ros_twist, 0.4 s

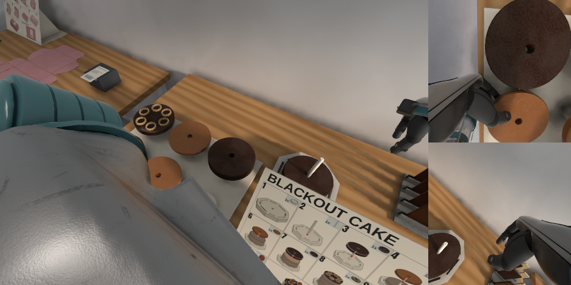R 551 38 1138, 1 0 -100, 94 34 1, 17, tips 15 25 125, 15 70 126, 7 43 75. L 91 449 891, 84 -38 -39, 36 -16 92, 13, tips 15 -27 124, 15 -66 125, 6 -43 74. Base. Head 52 52. Camera 78 59 1485, 38 48 -79, 79 -62 0

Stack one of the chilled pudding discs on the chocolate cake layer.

right_twist: {linear: {x: 0.000, y: 0.000, z: 0.000}, angular: {x: 0.00, y: 0.00, z: 0.00}}
right_gripper: {position: 0.017}
right_thumb: {thumb_x: 0.000, thumb_y: 0.000, thumb_z: 0.000}
right_index: {index_x: 0.000, index_y: 0.000, index_z: 0.000}
right_middle: {middle_x: 0.000, middle_y: 0.000, middle_z: 0.000}
left_twist: {linear: {x: 0.011, y: -0.006, z: 0.000}, angular: {x: 0.00, y: 0.00, z: 0.00}}
left_gripper: {position: 0.013}
left_thumb: {thumb_x: 0.000, thumb_y: -0.005, thumb_z: 0.000}
left_index: {index_x: 0.000, index_y: 0.002, index_z: 0.000}
left_middle: {middle_x: 0.000, middle_y: 0.000, middle_z: 0.000}
cmd_vel: {linear: {x: 0.000, y: 0.000}, angular: {z: 0.000}}
head: {pan: 0.00, tilt: 0.00}
